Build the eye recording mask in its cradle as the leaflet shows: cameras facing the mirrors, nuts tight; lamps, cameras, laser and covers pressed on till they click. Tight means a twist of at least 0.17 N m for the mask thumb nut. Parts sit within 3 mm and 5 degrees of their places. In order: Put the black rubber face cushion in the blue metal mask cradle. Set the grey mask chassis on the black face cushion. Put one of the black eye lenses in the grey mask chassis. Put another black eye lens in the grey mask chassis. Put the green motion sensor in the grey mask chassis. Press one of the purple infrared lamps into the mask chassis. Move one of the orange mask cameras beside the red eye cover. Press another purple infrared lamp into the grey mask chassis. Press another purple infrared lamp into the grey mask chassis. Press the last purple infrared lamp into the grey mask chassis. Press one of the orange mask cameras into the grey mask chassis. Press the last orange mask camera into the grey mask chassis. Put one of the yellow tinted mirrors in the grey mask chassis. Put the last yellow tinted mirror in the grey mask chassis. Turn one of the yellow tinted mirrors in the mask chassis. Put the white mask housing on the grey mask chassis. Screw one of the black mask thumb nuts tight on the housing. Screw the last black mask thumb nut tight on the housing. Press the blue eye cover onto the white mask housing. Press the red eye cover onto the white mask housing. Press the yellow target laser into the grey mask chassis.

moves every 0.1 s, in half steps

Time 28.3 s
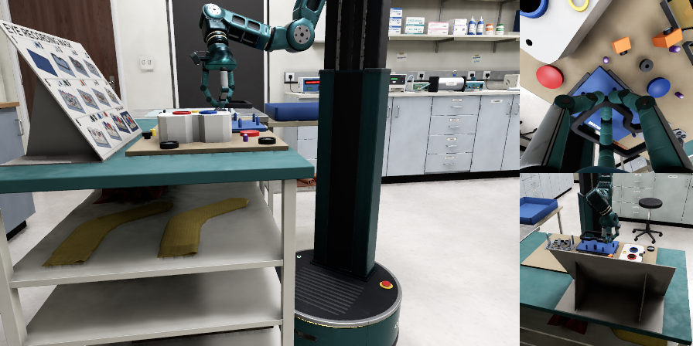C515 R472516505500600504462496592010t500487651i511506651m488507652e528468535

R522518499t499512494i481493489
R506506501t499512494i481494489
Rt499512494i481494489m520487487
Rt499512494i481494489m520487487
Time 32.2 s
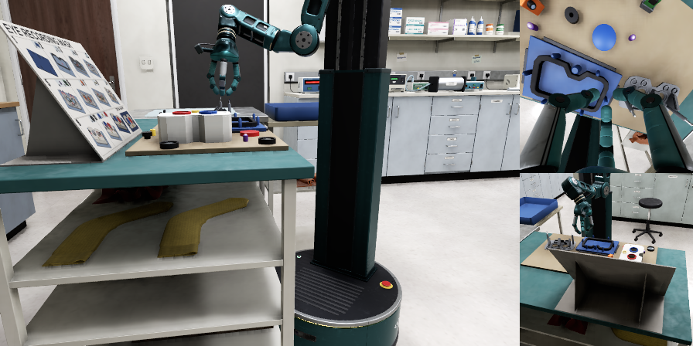C515 R468508545488599502498497600024t500479652i518510652m483510653e536470546

R483500618505520509500
R485502605505518505500
R487506589504516501500
R489510574501514496500
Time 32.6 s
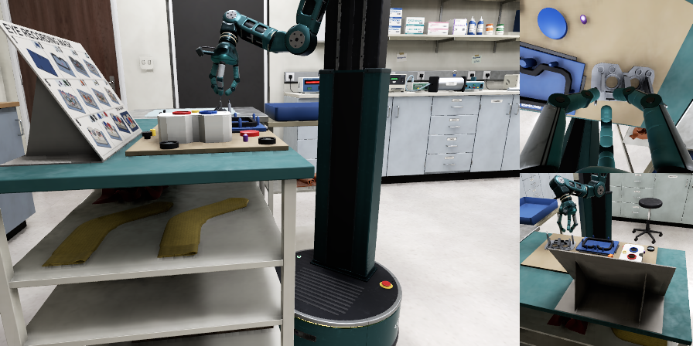C515 R466509566486599506511495599024t500479652i518510652m483510653e534469552

R489518566496514488500
R489524562494514485500
R489528552491512483500
R493528537492508485500
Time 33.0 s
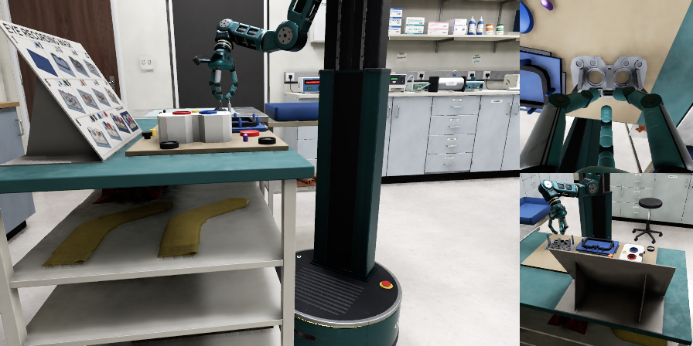C515 R464514578498600501519499598024t500479652i518510652m482510653e526465560

R497518519495504491500
hold
hold
hold
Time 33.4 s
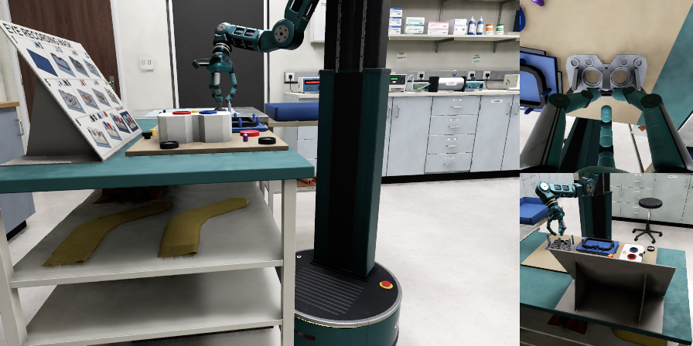C515 R464515579500600499520500598024t500479652i518510652m482510653e523463562

hold
hold
R500520500
R500542500
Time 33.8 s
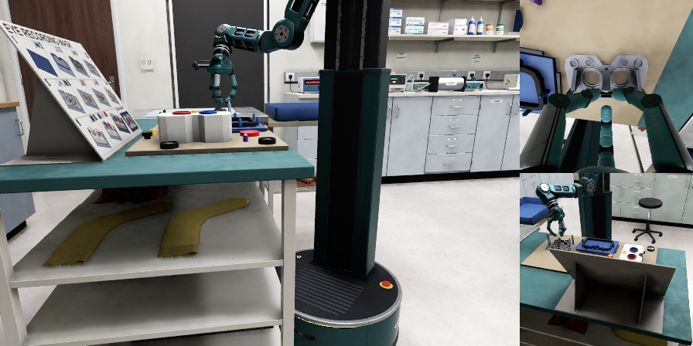C515 R464518579500600499520500598024t500479652i518510652m482510653e523463562

R502554500
R500550500502500500500
R500542500
R500530500
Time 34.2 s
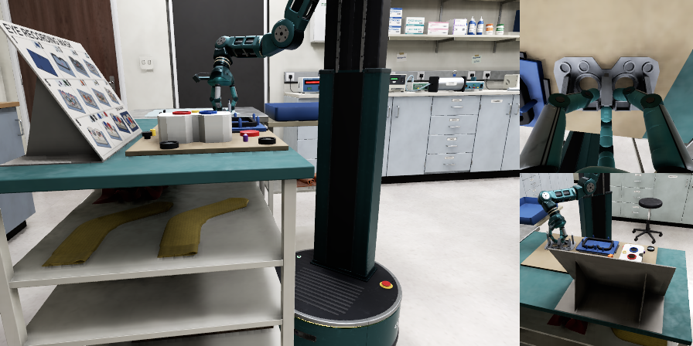C515 R464528579501600500520500598024t500479652i518510652m482510653e523463562

R500514500
R500504500
hold
Rt500505500i496498500m504498500
hold
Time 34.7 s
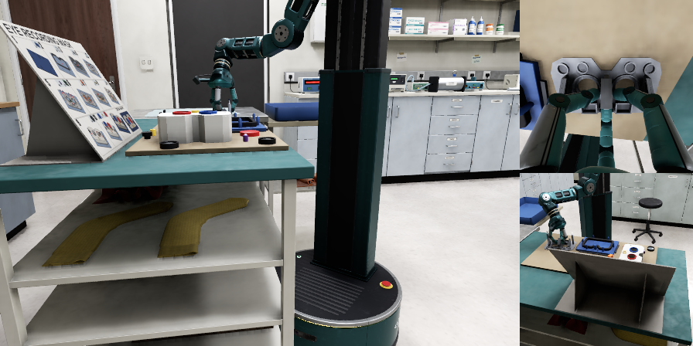C515 R464529579500600500520500598023t500480652i517510652m483510652e523463562

Rt500505500i496498500m504498500
Rt500505500i496497500m504497500
Rt500505500i496498500m504497500
Rt500505500i496497500m504497500
